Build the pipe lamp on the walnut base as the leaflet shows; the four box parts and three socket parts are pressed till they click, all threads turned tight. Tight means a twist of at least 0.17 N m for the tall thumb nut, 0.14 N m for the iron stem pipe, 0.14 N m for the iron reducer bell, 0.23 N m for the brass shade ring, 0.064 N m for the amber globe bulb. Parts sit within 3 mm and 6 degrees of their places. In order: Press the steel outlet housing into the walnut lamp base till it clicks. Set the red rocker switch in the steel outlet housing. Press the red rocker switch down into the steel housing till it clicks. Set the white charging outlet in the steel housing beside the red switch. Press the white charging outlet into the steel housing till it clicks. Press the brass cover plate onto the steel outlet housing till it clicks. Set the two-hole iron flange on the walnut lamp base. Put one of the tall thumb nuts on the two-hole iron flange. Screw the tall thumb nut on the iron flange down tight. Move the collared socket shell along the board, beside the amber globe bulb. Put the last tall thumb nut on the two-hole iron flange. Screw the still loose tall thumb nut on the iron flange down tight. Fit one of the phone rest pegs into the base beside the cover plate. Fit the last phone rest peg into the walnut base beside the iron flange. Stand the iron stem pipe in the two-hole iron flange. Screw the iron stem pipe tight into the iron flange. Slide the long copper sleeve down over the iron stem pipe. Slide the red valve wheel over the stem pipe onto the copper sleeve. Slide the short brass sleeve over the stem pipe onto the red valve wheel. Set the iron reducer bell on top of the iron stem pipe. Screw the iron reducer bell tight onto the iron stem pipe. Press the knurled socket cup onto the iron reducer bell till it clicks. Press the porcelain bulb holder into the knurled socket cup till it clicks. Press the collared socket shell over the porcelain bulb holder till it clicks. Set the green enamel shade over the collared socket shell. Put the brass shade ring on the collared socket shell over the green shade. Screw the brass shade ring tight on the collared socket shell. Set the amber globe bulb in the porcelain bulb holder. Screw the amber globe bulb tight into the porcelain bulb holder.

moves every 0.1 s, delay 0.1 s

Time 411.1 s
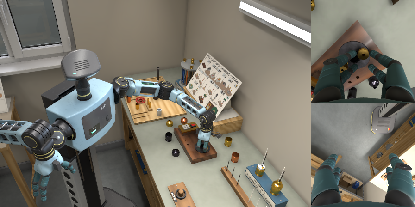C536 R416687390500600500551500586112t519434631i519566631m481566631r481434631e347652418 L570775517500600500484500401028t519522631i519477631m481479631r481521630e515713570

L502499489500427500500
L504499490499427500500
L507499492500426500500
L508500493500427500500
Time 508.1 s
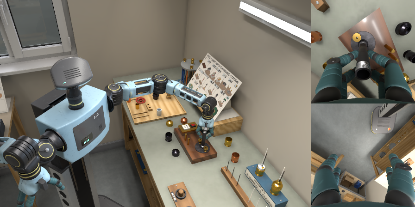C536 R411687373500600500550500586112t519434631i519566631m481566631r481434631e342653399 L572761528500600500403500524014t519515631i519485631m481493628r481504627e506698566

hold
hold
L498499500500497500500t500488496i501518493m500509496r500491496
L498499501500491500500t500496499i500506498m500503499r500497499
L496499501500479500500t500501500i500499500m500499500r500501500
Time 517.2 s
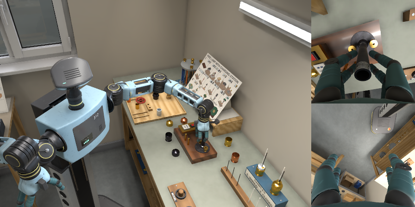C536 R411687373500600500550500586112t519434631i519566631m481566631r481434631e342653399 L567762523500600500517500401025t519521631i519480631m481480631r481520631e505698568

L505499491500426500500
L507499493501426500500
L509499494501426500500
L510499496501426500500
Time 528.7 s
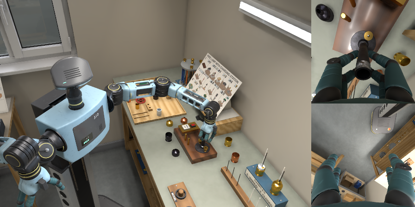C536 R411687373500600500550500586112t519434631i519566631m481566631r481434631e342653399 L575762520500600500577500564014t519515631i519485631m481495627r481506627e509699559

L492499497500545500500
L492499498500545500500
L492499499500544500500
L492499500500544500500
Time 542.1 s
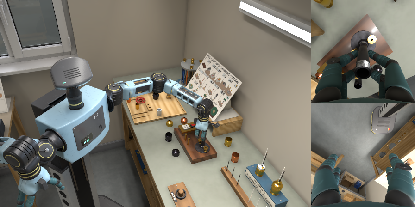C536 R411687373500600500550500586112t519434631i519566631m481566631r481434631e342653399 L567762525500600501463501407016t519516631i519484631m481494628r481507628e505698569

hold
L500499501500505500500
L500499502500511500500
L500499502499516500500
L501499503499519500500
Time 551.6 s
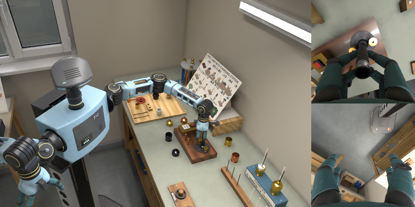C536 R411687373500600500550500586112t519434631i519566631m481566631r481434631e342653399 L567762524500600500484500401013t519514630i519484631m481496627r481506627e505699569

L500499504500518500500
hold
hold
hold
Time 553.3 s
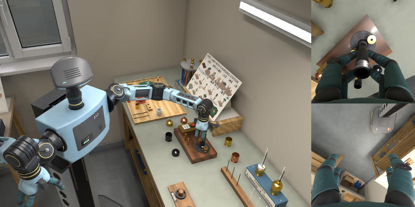C536 R411687373500600500550500586112t519434631i519566631m481566631r481434631e342653399 L567762525500600500464500407013t519514630i519484631m481496627r481506627e502716566

Li501532482e496533480
Li502532482e496533476
Lt499486494i501522490m500514492r500486492e496529475
Lt500496498i500505498m500503498r500497498
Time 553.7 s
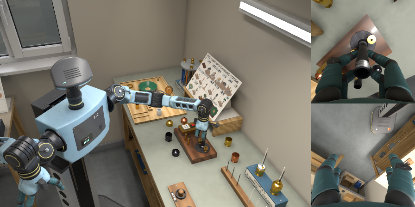C536 R411687373500600500550500586112t519434631i519566631m481566631r481434631e342653399 L567762525500600500464500407013t519514630i519484631m481496627r481506627e501727559

Lt500502500i500498500m500498500r500502500
L499499500t500503500i500496500m500497500r500503500
Lt500507500i500494500m500491501r500507501
Lt499514500i500488499m500483502r500515502
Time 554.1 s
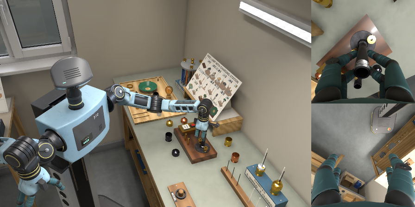C536 R411687373500600500550500586112t519434631i519566631m481566631r481434631e342653399 L567762525500600500464500407020t520517631i519481631m481493628r481509628e500729557

Lt499510500i500492500m500483503r500516503
Lm500486502r500513502
hold
Lr500504501
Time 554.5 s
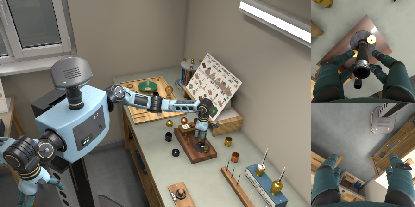C536 R411687373500600500550500586112t519434631i519566631m481566631r481434631e342653399 L567762525500600500463500407039t519527631i519472631m481477630r481523630e500729557

Lm500497501
Le501496503
L499497501r500501500
L499489501e504488507
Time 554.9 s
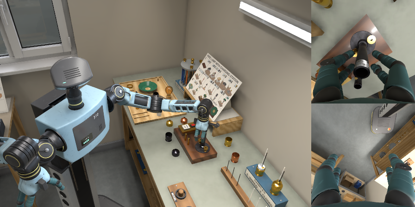C536 R411687373500600500550500586112t519434631i519566631m481566631r481434631e342653399 L567762525500600500463501407039t519528631i519472631m481473631r481527631e500729557

L499479500e506483508
L499466500e509476509
L497456503e509471512
L490449510e505471517
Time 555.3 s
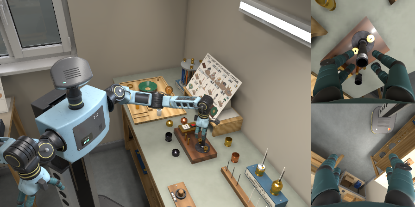C536 R411687373500600500550500586112t519434631i519566631m481566631r481434631e342653399 L567753525501600501463501407039t519528631i519472631m481472631r481527631e503721561

L480451521499498501500e496473528
L464469537499497501500e478477548
L455487548e462475562
L456499545500498501500e459470559
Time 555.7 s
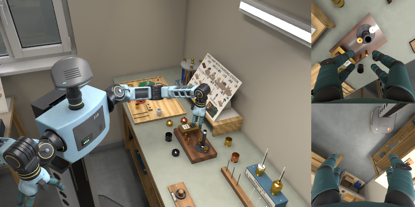C536 R411687372500600500550500586112t519434631i519566631m481566631r481434631e342653399 L560742533501600500465500406039t519528631i519472631m481472631r481527631e501715569

L465502535e465466545
L472503525500499501500e472482529
L476504520e476510516
L475506522500499501500
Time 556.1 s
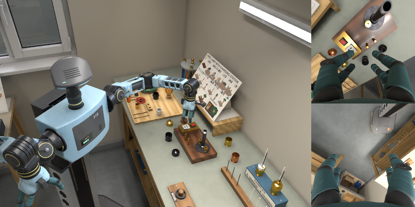C536 R411687373500600500550500586112t519434631i519566631m481566631r481434631e342653399 L548742544501600500467500406039t519528631i519472631m481472631r481527631e488706586

L465509535500498500500e464548507
L453512549500496501500e448543513
L444514560501495501500e434532518
L440514564502495501500e426519519
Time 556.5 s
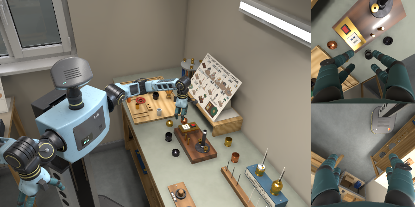C536 R411687372500600500550500586112t519434631i519566631m481566631r481434631e342653399 L537745555501600498469498405039t519528631i519472631m481472631r481527631e477719589

L440514563502496501500e424513514
L440514562502496501500e424511507
L440515562502495501500e425511499
L440515562502495501500
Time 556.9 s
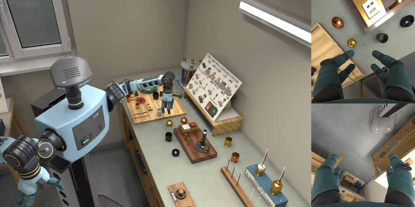C536 R411687373500600500550500586112t519434631i519566631m481566631r481434631e342653399 L515751579501600499474499403039t519528631i519472631m481472631r481527631e446726594

L440515561501495501500
L440515561501496501500
L440516560501496501500
L440516560501496501500
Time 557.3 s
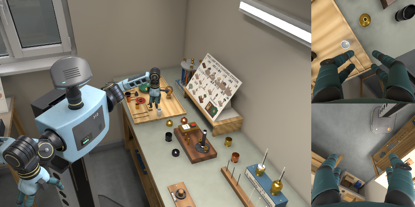C536 R411687373500600500550500586112t519434631i519566631m481566631r481434631e342653399 L496756599501600499479499402039t519528631i519472631m481472631r481527631e425728589

L440516560501496501500e457496481
L440516561501496501500e464495483
L441516560501496501500e471494485
L441516559501496501500e476491489
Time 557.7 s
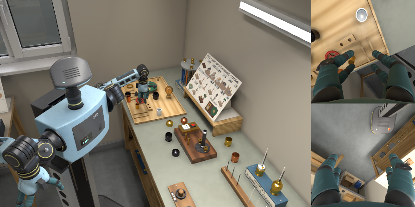C536 R410687373500600500550500586112t519434631i519566631m481566631r481434631e342653399 L476761619501600499484499401039t519528631i519472631m481472631r481527631e412726583

L444515556e483491493
L447515553501497500500e488492496
L453513547e497500498
L459512541501498501500e502503500
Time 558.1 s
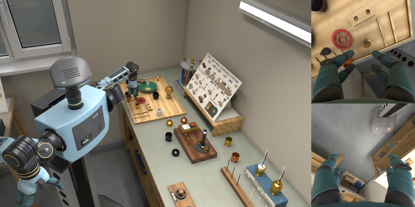C536 R410687373500600500550500586112t519434631i519566631m481566631r481434631e342653399 L461765635501600499487499401039t519528631i519472631m481472631r481527631e408724582

L466511534501498501500e504502502
L472510528e503498504
L480510520
L486509513
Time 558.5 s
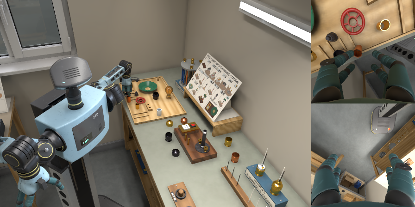C536 R410687373500600500550500586112t519434631i519566631m481566631r481434631e342653399 L449768646501600500489500401039t519528631i519472631m481472631r481527631e409724582

L492507507
hold
hold
hold
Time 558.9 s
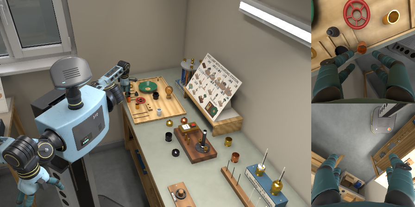C536 R410687373500600500550500586112t519434631i519566631m481566631r481434631e342653399 L447770649500600500489500401039t519528631i519472631m481472631r481527631e409723583

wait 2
L501500499
L502500499
hold
L502500499
hold
L501500499
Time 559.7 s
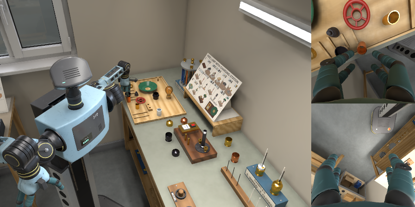C536 R410687373500600500550500586112t519434631i519566631m481566631r481434631e342653399 L447770649500600500489500401039t519528631i519472631m481472631r481527631e409724583

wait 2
L499509501
L498518503
L498524503
L499524502
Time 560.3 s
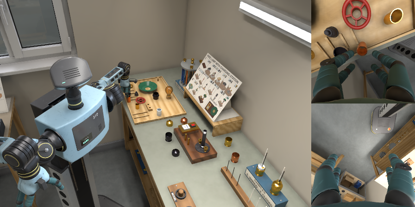C536 R410687373500600500550500586112t519434631i519566631m481566631r481434631e342653399 L447773649500600500489500401039t519528631i519472631m481472631r481527631e409724583

L500518501
L500512500
L501505500500499500500
hold
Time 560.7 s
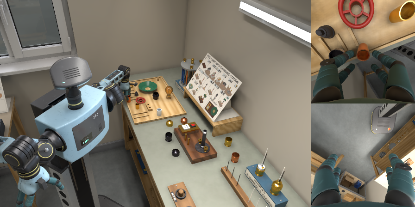C536 R410687373500600500550500586112t519434631i519566631m481566631r481434631e342653399 L446780650500600500489500401039t519528631i519472631m481472631r481527631e410726582

hold
hold
Lt500489501i500512500m500512500r500489500
hold
L500499499t500489500i500511500m500511500r500489500
